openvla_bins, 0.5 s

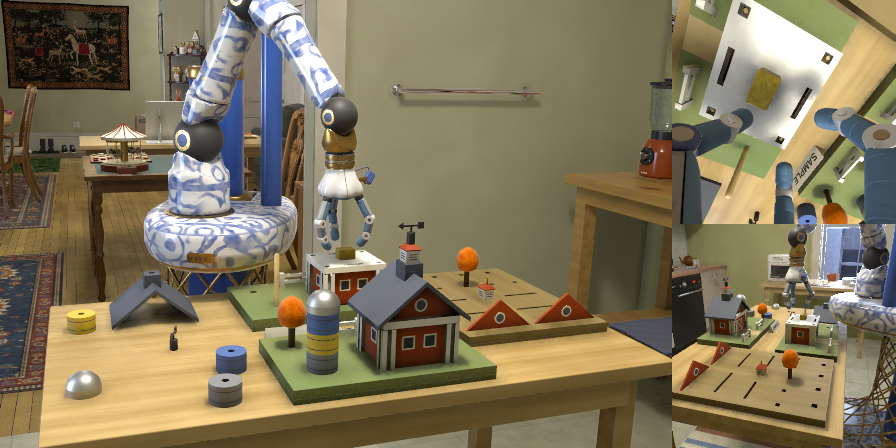R 10 31 1521, 1 97 24, 30 22 -93, 64, tips 0 -40 147, 35 20 147, -34 20 146. Base. Camera 488, 2 -98 -21

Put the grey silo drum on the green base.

92 147 45 125 127 130 115 128 128 128 128 128 128 128 128 128 128 128 128
